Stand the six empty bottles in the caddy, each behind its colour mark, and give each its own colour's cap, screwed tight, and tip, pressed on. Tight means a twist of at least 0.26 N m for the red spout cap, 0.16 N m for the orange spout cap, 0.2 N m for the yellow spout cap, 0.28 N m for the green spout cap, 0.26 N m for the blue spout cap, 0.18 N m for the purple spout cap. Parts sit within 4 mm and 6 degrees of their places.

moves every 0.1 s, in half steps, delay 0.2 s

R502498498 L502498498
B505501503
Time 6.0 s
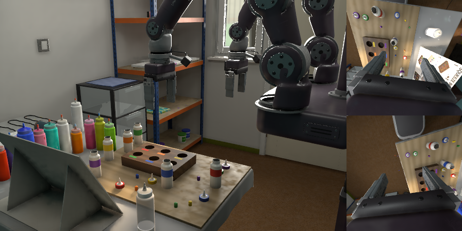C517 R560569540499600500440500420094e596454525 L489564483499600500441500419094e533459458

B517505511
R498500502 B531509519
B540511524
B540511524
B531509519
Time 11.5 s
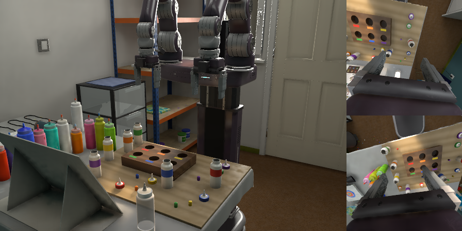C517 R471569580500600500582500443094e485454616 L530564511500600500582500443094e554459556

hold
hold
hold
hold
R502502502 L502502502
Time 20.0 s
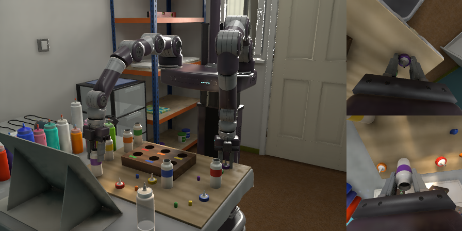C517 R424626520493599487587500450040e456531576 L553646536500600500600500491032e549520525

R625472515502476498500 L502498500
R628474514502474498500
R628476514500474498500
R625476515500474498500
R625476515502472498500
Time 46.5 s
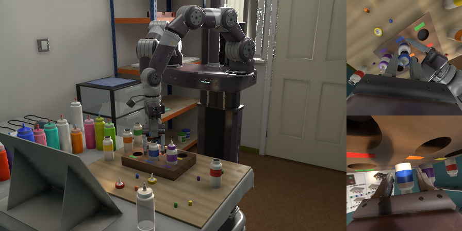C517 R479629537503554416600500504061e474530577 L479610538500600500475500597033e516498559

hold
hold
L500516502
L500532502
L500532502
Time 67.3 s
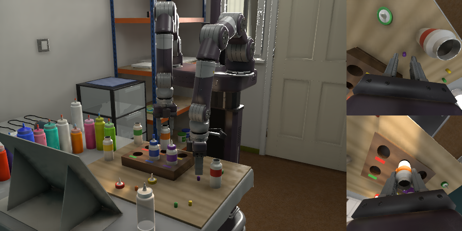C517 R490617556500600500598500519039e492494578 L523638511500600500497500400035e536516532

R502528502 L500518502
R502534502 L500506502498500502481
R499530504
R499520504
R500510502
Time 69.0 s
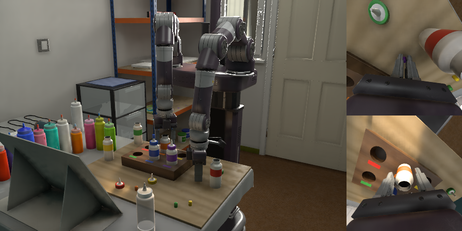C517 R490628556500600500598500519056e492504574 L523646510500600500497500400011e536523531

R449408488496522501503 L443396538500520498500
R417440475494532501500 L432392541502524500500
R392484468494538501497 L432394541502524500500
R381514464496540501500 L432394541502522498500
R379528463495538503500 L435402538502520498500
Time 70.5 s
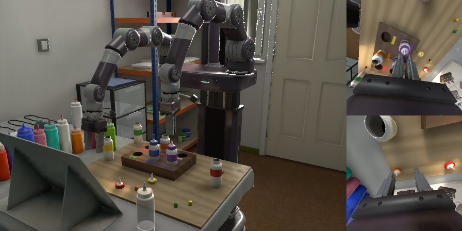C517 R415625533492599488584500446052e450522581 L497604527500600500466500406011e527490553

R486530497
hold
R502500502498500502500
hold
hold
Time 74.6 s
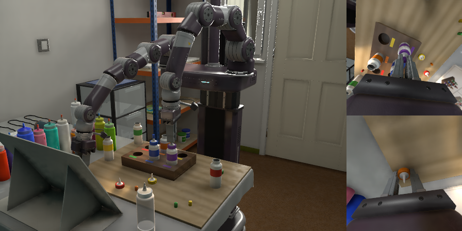C517 R405644529488598485579500438032e448549584 L497612526500600500467500406011e525496550

hold
hold
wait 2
R517468506500498500500 L503468505
R538440512500496500500 L504442513497500504506
R574430525500490500500 L505456527489486516500e531458537
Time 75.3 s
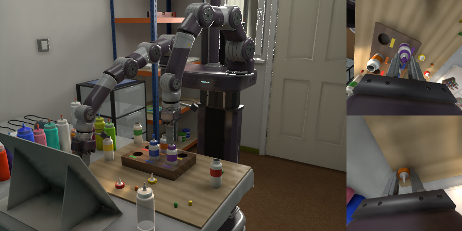C517 R405644529488598485579500438032e448550584 L497613526500600500467500406026e525496550

R603442535502486498500e516430491 L506486540482472529507e530472543
R597454534502486498500 L505502538481470533500e523488535
R582464529502488500500e529426487 L502510529486472530500e535512540
R571470522502490498500 L500514522488474530500
R562476519500490498500 L505514517489478526507
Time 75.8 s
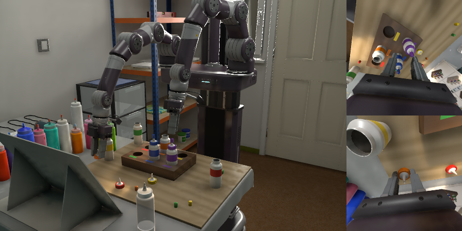C517 R424630535489598483584500445032e455521582 L498606533483598488484485402039e532487559

R550480516500492498500 L503508517494486521500
R540484514500494498500 L498506520498492520500
R536484511500494500500 L496506520500492518500
R536484511500492500500e515474495 L498508518498492518500e519520516
R536484511502492498500 L501506515498494518500e519520516
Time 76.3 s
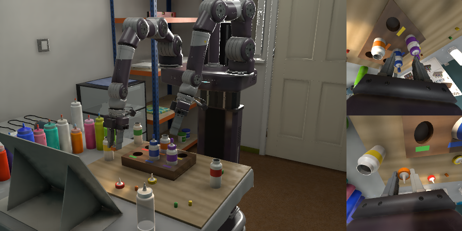C517 R439624540491598483588500452032e461508581 L498609538465590476506476403046e539492567

R538482514502494498500e508490500 L503506515498494520507e502514500
R565472521500488500500e538466506 L501514525502500533500e490528480
R598460530500480500500e558446508 L496520540506508550506
R615452535500474500500 L494524552516516560500
R621450539500472500500 L492526551525520560500
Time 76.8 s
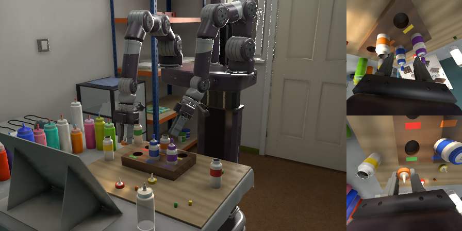C517 R451619544492598482592500460032e468500581 L498612543448581473516478404053e541498567

R623450537502468498500 L485536546522520543500
R619456536502468498500 L476552536514518521500e456588436
R592486529502474498500e543476511 L469556522505514507500e444572452
R558520516502484498500 L467552510502508502500
R533524509500492500500 L477530503
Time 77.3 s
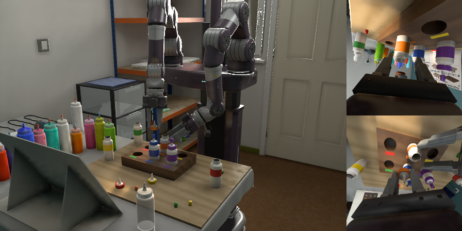C517 R482606553497598481599500486032e487484586 L494621554417555496505500400059e539521554

L493512503498502500500
hold
hold
hold
hold
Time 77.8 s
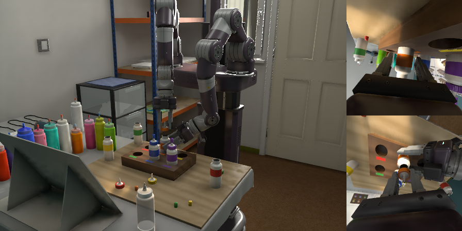C517 R490609555499598481600500494032e492486584 L489629556416554499501500400059e535529552

L498498502
L498498502
R500500502
hold
hold
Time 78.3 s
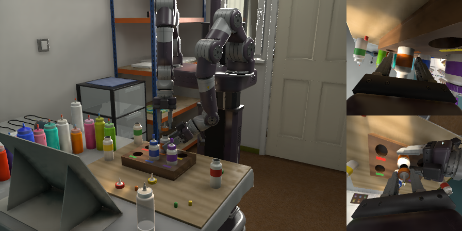C517 R490609555499598481600500493032e492486584 L489629556416554499501500400059e534529553

R500514502
R502530502
R502530502
R502522502
R500516502
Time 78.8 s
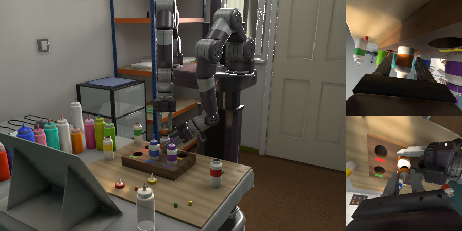C517 R490613555499598481600500494032e492489582 L489629556416554499501500400059e534529553

R500512502
hold
hold
hold
R500504502500500500518
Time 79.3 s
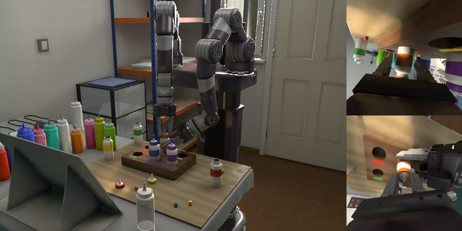C517 R490617555499598481600500493032e492493580 L489629556416554499501500400059e534529553

hold
hold
hold
R502496502500498500497
R502496502504492501500
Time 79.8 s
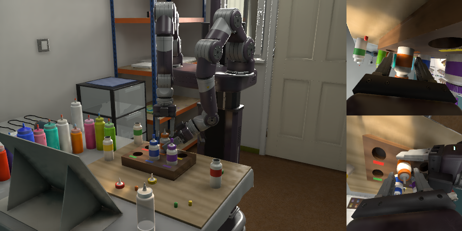C517 R490618555499598481600500493050e492494580 L489629555416554499501500400059e534529553

R502498502506486501500
R502500502508482502500
R500498502508480502500
R500498502508480502500
R500498502508482502500
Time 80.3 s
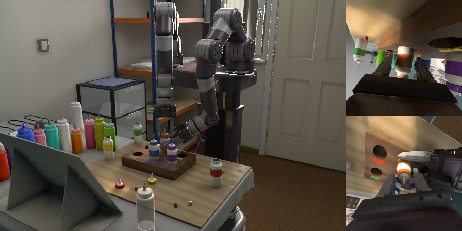C517 R490618555499599486600501505047e492493580 L489629556416554499501500400059e534529553

R499500504510482502500
R499500506510480502503
R501498504510458500500
R501498504512430500496
R501500504510410502500
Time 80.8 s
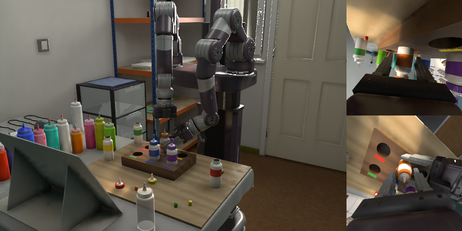C517 R490618556499600494597502525050e492493577 L489629556416554499501500400059e534529553

R502498500504404501500
R502498500500402500500
R500498502500402500500
R500500502500402500500
R500500502500402500503
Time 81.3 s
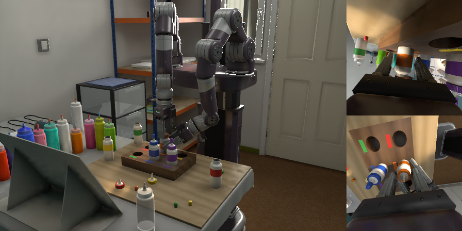C517 R490618556500600500544500590046e492494576 L489629556416554499501500400059e534529553

R500498502500402500500
R500498502500402498496
R502500502500402498500
R502500502498402500495
R500498502498402500500
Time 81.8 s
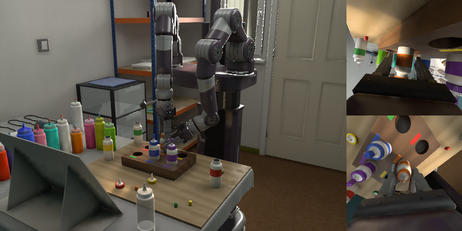C517 R490618556500600501454500589045e492494576 L489629556416554499501500400059e534529553

R500498502500404500500
R500500502500436500500
R502500502500474500500
Re496494487
hold
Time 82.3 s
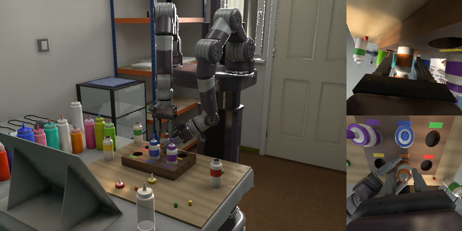C517 R490618556500600500405500533044e492494576 L489629556416554499501500400059e534529553

R500498502
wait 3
R501498504
hold
R500498502
hold
hold
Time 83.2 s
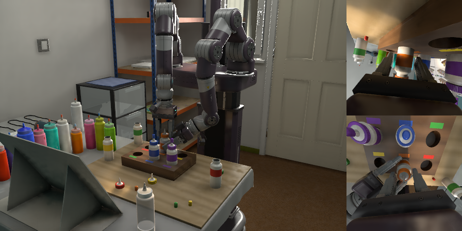C517 R490618556500600500405500532044e492494577 L489629556416554499501500400059e534529553

R500498500 L502500500
R500496498500500500478 L504502501
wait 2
L500498502
hold
R500502502
R500502502500520500500 L500498502500500500470
R502502502500564500500
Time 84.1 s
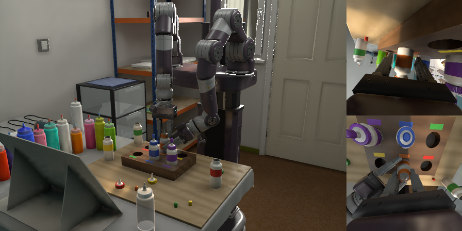C517 R490617556500600500405500532033e492494577 L489630555416554499501500400059e535530552

R500502502500600500500
R500502502500616500500
R500502502500618502500
R500502502500618502500
R500502502500618502500
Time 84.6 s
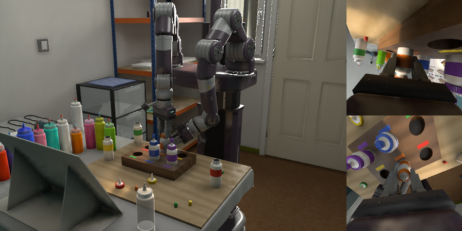C517 R490618556501600500444500583033e491494577 L489630555416554499501500400040e534529552

R500502502500618502500
R500502502500618502500
R500502502500618502500
R500502502500618502500
R500502502500618500500
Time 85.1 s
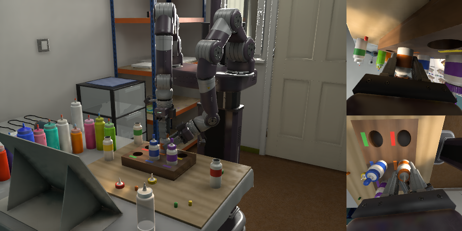C517 R490618556500600500549500587033e492495577 L489630555416554499501500400040e535530552

R500502502500618500500
R499502504500618502500
R499502504502618502500
R500502502502618500500
R500502502502618500500
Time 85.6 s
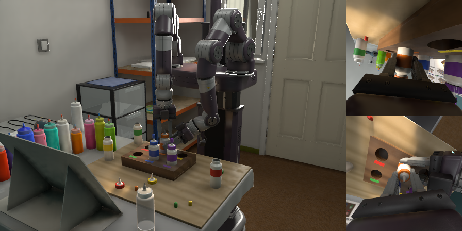C517 R490618556500600499600500496033e492495577 L489630555416554499501500400040e535530552

R499502504500618502500
R499502504500618502500
R499502504502618500500
R500502502502618500500
R499502504502618500500
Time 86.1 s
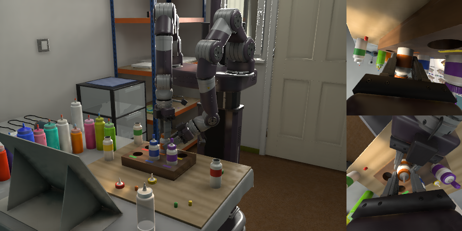C517 R490618556500600499541499409033e492495577 L489630555416554499501500400040e535530552

R501502504502618500500
R501502504502618500500
R501502504502618500500
R502502502502618500500
R502502502502600500500
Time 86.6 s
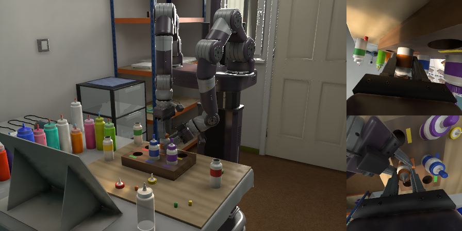C517 R490618556500600499436500423033e492495577 L489630555416554499501500400040e535529552

R502502502500554500500
hold
hold
R500502502500502498514
R500502502500502498510
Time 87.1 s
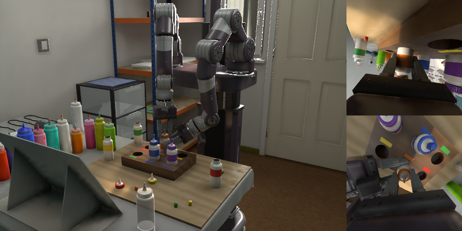C517 R490618556500600499402499480033e492495577 L489630555416554499501500400040e535530552

R501500504500496500500
R501498504500460500500
R502496502500416500500
R500498502500392500500
R500498502500386500500
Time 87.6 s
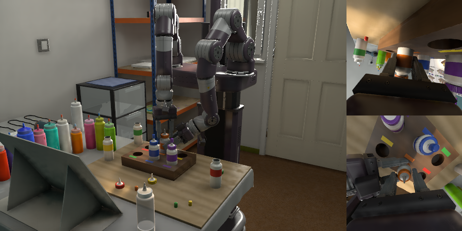C517 R490619556500600500405500469043e492495577 L489629555416554499501500400040e534529552

R500498502500384498500
R500498502500384498500
R500500502500386500500
R502498502500386500500
R502498500500386500500
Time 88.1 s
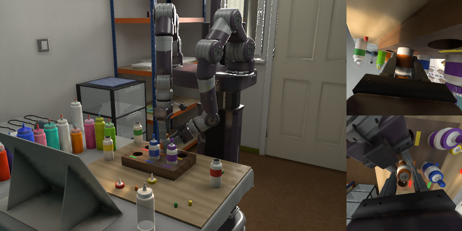C517 R490618556500600500481500402043e492495577 L489629555416554499501500400040e534529552

R500498502500386500500
R500498502500384498500
R500498502500384498500
R500500502500386500500
R500500502500386500500
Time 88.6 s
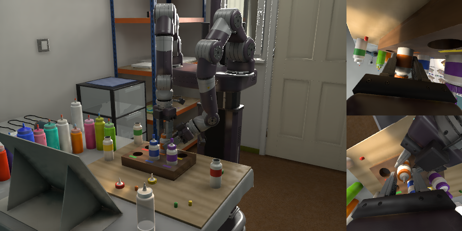C517 R490618556500600500579500438043e492495577 L489629555416554499501500400040e534529552

R502498502500386500500
R502498502500384500500
R500498502500386498500
R500498502500386498500
R500498502498384500500
